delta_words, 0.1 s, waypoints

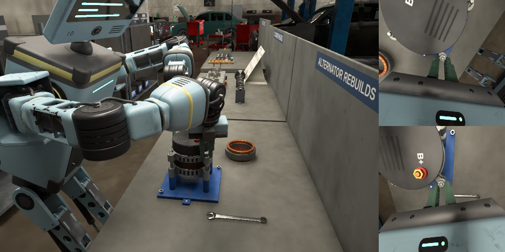R 44 398 747, -1 98 21, 100 0 6, 14. L -50 399 894, 2 98 -21, -100 0 -7, 14. Base. Camera 1397, -1 38 92, 100 2 0

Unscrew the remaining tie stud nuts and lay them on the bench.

R right 4 away 2 ccw 24 close 14 L left 5 up 2 near 2 ccw 24 close 14 B500500500
